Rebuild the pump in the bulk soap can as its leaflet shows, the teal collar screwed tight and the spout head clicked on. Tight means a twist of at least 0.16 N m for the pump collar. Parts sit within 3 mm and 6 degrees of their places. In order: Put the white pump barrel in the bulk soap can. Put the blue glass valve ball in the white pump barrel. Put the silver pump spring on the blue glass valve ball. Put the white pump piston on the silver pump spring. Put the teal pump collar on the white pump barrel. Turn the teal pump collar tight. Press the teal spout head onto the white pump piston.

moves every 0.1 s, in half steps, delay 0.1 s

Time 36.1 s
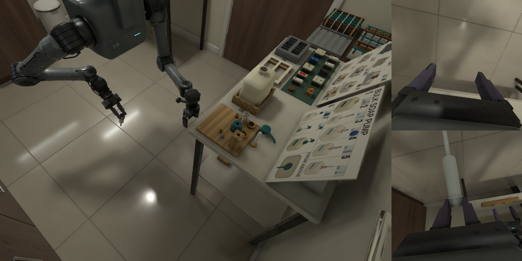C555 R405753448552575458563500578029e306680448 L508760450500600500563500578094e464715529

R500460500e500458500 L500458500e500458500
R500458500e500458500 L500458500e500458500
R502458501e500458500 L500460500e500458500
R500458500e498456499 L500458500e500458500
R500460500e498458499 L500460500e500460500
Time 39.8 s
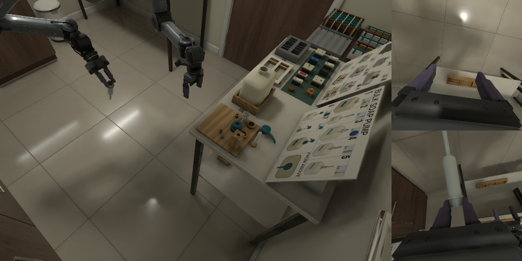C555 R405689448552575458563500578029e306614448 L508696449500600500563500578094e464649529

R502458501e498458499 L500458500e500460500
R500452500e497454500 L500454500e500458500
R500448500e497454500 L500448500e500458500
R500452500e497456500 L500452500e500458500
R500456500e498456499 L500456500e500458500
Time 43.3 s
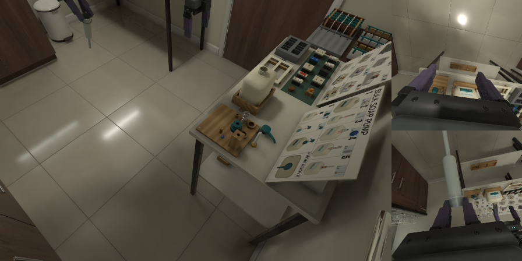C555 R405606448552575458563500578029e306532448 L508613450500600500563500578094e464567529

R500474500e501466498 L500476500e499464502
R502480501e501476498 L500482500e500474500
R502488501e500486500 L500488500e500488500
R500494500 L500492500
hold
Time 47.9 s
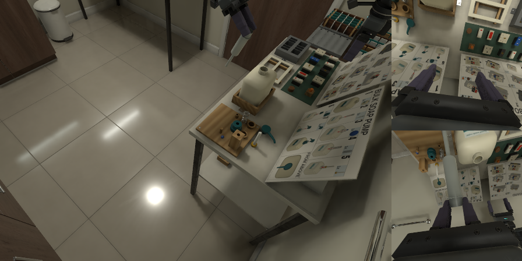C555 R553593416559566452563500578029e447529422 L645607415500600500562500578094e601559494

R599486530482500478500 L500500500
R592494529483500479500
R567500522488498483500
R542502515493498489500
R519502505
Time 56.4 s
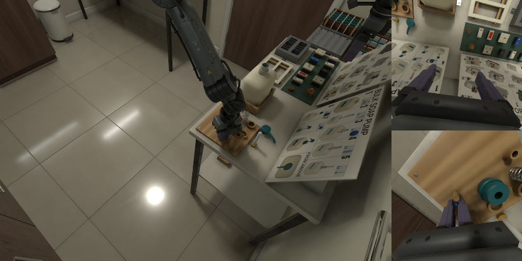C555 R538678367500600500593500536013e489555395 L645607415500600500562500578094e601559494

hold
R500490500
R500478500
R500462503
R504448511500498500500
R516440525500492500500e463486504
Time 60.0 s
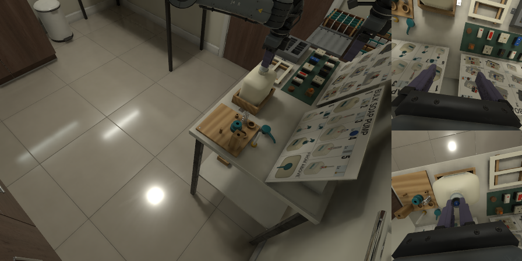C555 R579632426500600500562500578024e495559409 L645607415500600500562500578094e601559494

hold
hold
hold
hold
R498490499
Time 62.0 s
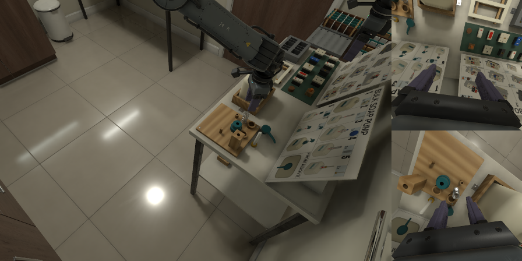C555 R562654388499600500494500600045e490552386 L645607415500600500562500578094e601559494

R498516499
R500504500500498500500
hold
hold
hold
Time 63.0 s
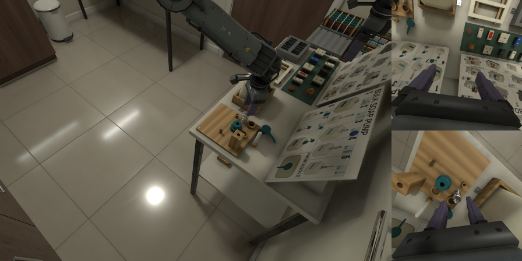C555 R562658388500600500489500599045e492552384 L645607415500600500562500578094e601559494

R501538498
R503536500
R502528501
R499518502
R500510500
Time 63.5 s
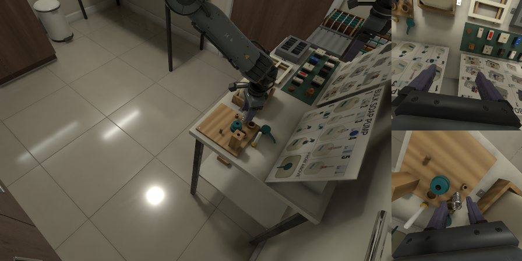C555 R563667388499600500489500599045e496554386 L645607415500600500562500578094e601559494

hold
hold
R500500500501500498474
hold
R498500499
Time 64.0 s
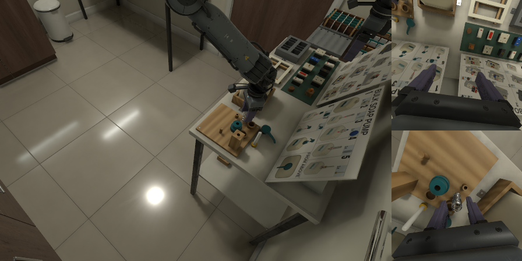C555 R563668388500600500489500599045e497554386 L645607415500600500562500578094e601559494

hold
hold
hold
hold
hold
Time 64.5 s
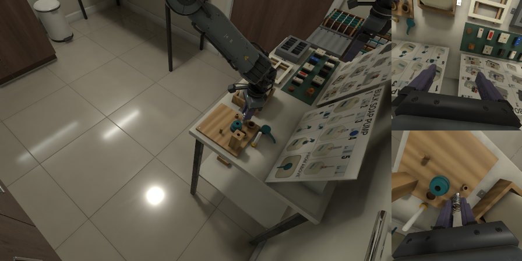C555 R563668388500600500489500599022e497554386 L645607415500600500562500578094e601559494

R500490500
R500478500
R502460501500504500500
R502442504499510502500
R503428512499516502500
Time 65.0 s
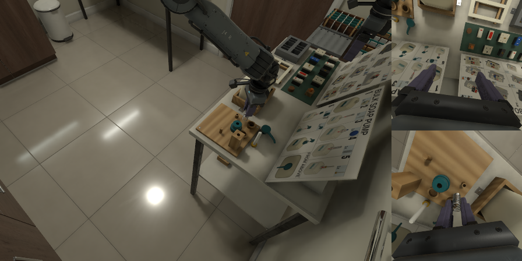C555 R563661389500600500492500600022e494553385 L645607415500600500562500578094e601559494

R508420522500520500500
R512418530502522501500
R517422536502522501500
R521426545500522500500
R523428551500520500500
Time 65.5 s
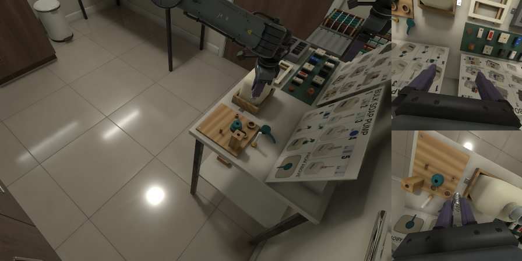C555 R566639396500600500511500599022e487554394 L645607415500600500562500578094e601559494

R524434557500518500500
R526440561499516502500
R528446565500514503500
R529452569500514503500e527500598
R531466570499512502500e514498544
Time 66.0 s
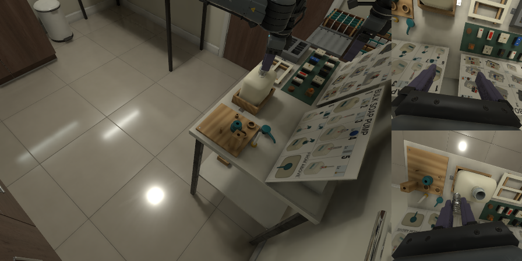C555 R573622412500600500527500596022e494559424 L645607415500600500562500578094e601559494

R528480565500508500500e511502506
R523496549e510504490
R514506531501502498500e508504483
R506506515
hold
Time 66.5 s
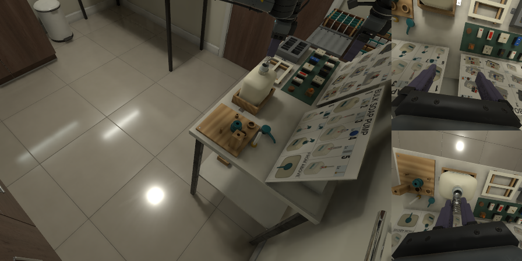C555 R579619426500600500532500595022e497560427 L645607415500600500562500578094e601559494

hold
hold
hold
hold
hold
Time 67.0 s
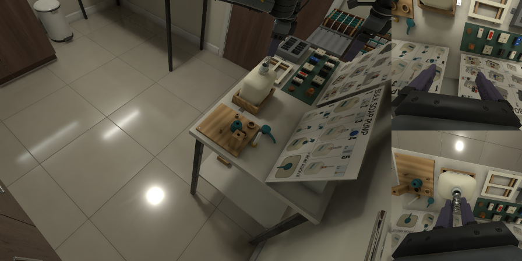C555 R579619426500600500532500595022e497560427 L645607415500600500562500578094e601559494

R500504500
R500508500
R501514498
R501518498
R500524500
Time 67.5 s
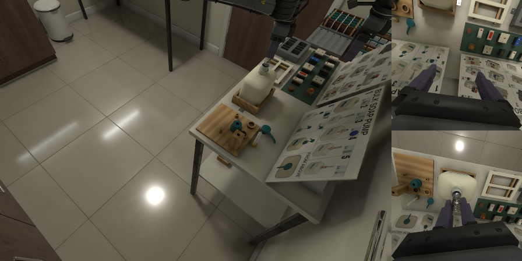C555 R579622426500600500532500595022e497560424 L645607415500600500562500578094e601559494

R500528500
R500532500
R500536500
R498530499
R498520499
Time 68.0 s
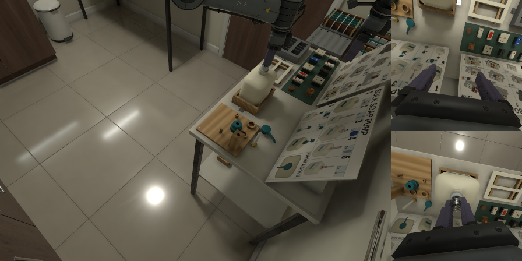C555 R579630426500600500532500595022e499560409 L645607415500600500562500578094e601559494

R499510502
hold
R500500500
hold
R500500500500500500515
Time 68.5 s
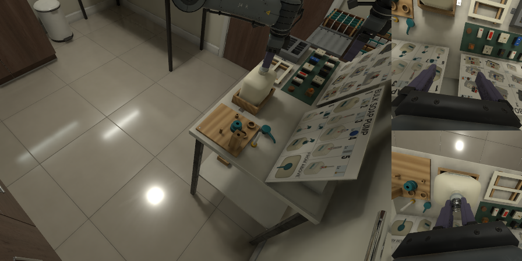C555 R579632426500600500532500595022e499560405 L645607415500600500562500578094e601559494

hold
hold
hold
hold
hold
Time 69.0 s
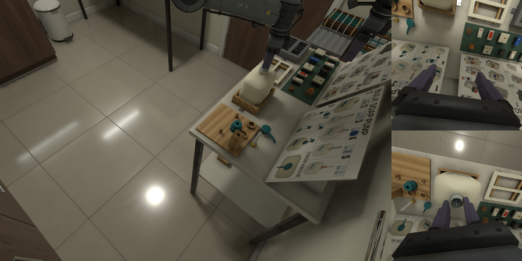C555 R579632426500600500532500595037e499560405 L645607415500600500562500578094e601559494

hold
hold
R501490498
R501482493500502500497
R497476478500506500500
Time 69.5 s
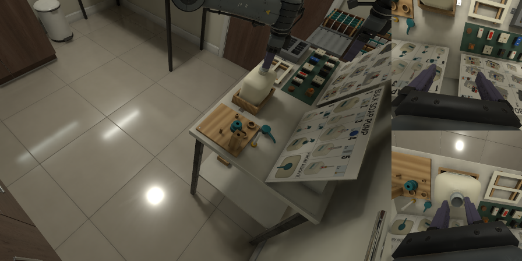C555 R579631426500600500532500595037e499560406 L645607415500600500562500578094e601559494

R494478457499510502500
R490494436499514502500
R488512419500518500500
R485524409500518500500e494496465
R487532410500518500500
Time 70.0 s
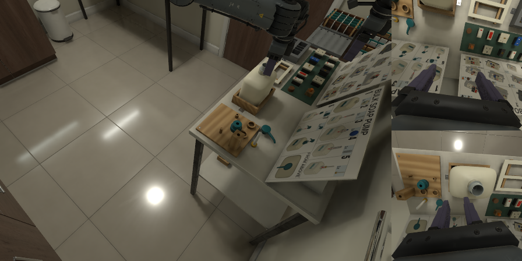C555 R576630409500600500544500590034e496560413 L645607415500600500562500578094e601559494

R491536411500516500500
R489538414500514500500
R489540414498514499500
R487542413498514499500
R486542415500510500500
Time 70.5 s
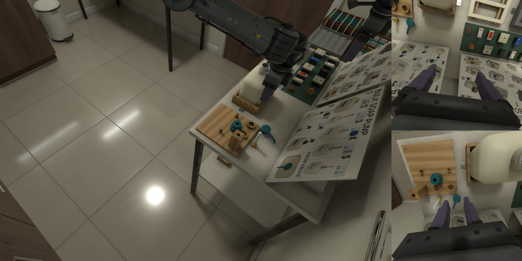C555 R573640385500600500557500582034e495558399 L645607415500600500562500578094e601559494

R488544419500508500500
R490544423500508500500
R490540429500506500500
R493530448498504499500
R495520468
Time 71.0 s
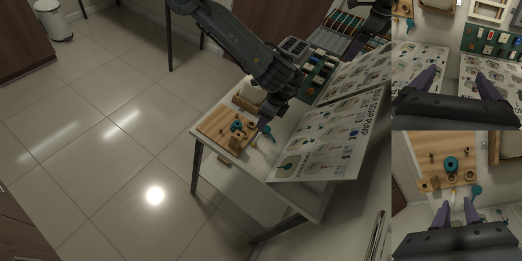C555 R570652364500600501562500578034e500555388 L645607415500600500562500578094e601559494

R497510488
R501502496
hold
hold
hold
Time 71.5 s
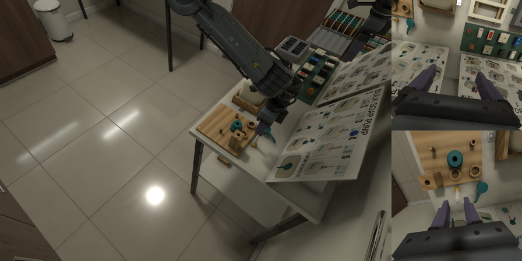C555 R570654361500600500563500578034e501555386 L645607415500600500562500578094e601559494

R502510501
R502520501
R503532500
R501540498
R503536500
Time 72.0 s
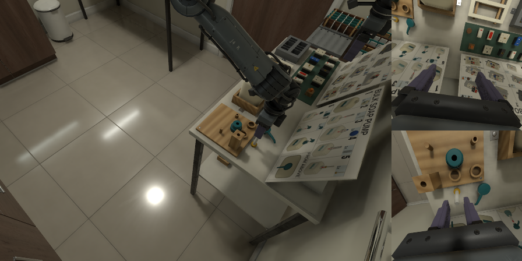C555 R570660361500600500563500578034e503555386 L645607415500600500562500578094e601559494

R502526501
R500516500
R500510500
R500506500
hold
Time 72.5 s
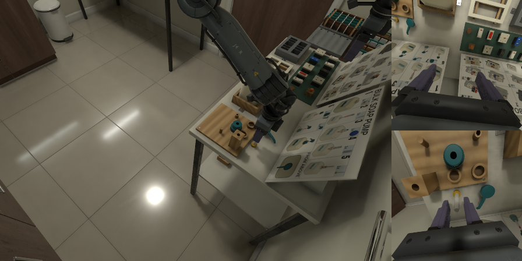C555 R570665361500600500563500578034e507555385 L645607415500600500562500578094e601559494

hold
R498500499500500500475
hold
hold
hold
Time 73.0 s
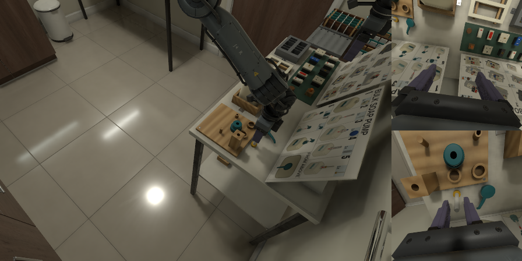C555 R570665361500600500563500578030e507555385 L645607415500600500562500578094e601559494

hold
hold
hold
R500500500500500500497
hold
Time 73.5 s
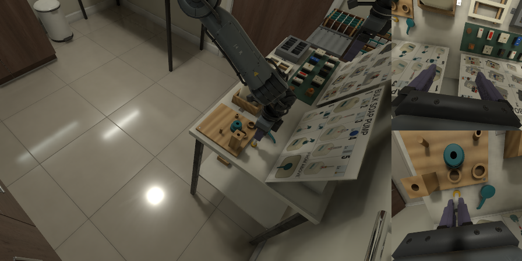C555 R570666361500600500563500578011e507555385 L645607415500600500562500578094e601559494

hold
R502490501
R500476503
R500460513
R505446527
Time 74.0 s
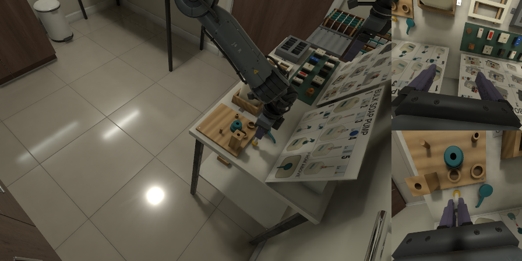C555 R570662361500600500563500578011e505555386 L645607415500600500562500578094e601559494

R507438546e470502519
R508434560
R508434567
R510436571
R512438576
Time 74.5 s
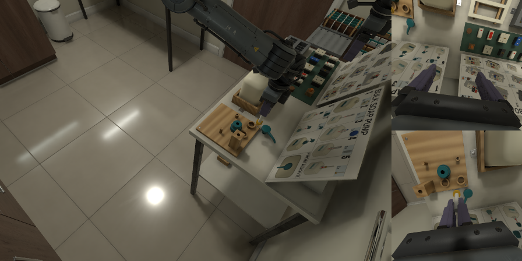C555 R572644376501600500563500578011e496556393 L645607415500600500562500578094e601559494

R512438576
R510438577
R512440578
R512442578
R510442577e515498616
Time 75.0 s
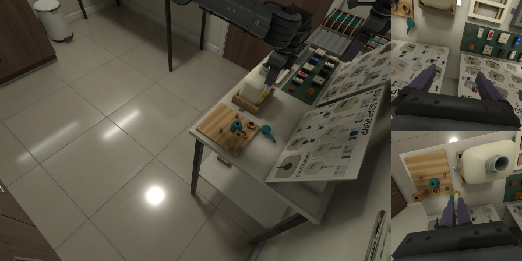C555 R575627397501600500563500578011e498560415 L645607415500600500562500578094e601559494

R511446580e501490592
R511450583e498488564
R514460580e496492538
R512476576
R507492559
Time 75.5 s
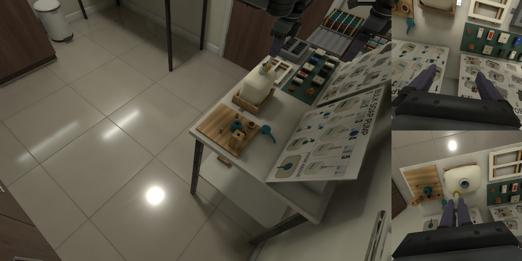C555 R578613419500600500563500578011e499558437 L645607415500600500562500578094e601559494

R504504537
R502506517
hold
hold
hold
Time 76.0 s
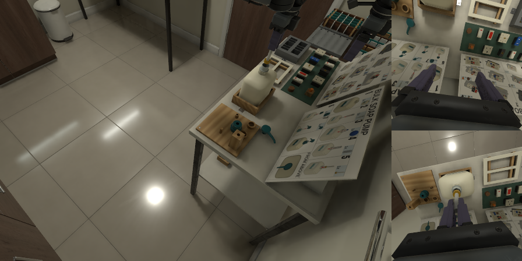C555 R579614426500600500563500578011e497559435 L645607415500600500562500578094e601559494

hold
hold
hold
R500504500
R501508498
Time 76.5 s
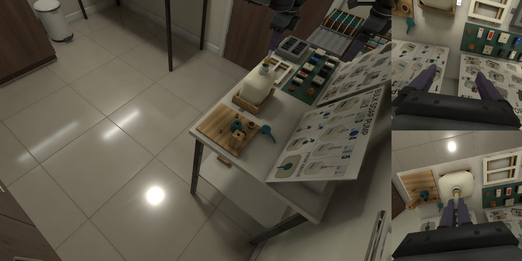C555 R579614426500600500563500578011e497559435 L645607415500600500562500578094e601559494

R503514500498498499500
R502520501
R500528500
R500532500
R500534500
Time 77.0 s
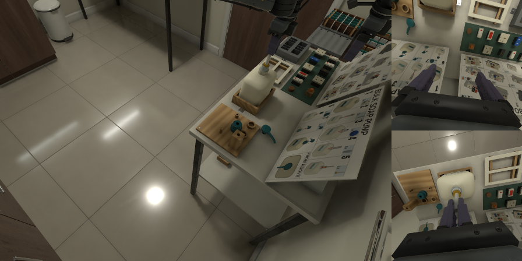C555 R579619426501600499562500578011e497560426 L645607415500600500562500578094e601559494

R500532500
R498524499
R498512499
R500504500
hold
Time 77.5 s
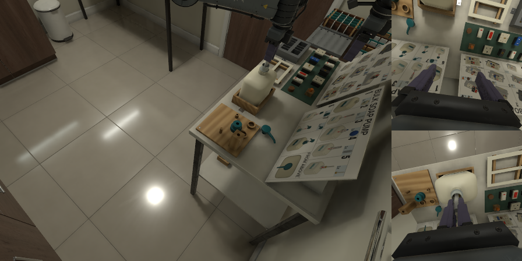C555 R579626426501600499562500578011e497560414 L645607415500600500562500578094e601559494

hold
R500500500
R500500500500500500516
hold
R500500500
